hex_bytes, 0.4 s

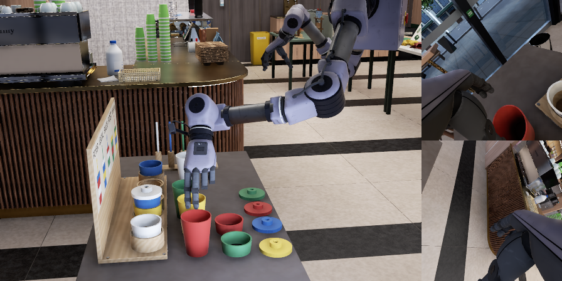R 279 335 2100, 23 95 21, -87 10 49, 96, tips 15 -12 123, 26 105 124, 5 106 125, -16 106 122, -40 102 103. L -53 504 1149, 1 100 0, 8 0 100, 93, tips 15 7 124, 25 -100 126, 5 -101 126, -11 -40 66, -27 -38 59. Base. Camera 670, -1 30 95, 100 2 0

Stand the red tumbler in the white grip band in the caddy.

8008008008008008000008008008008008008008008008008008008008008008007E880EA778108148190C27FF7E680080080080080080F800800800800800800800800800800
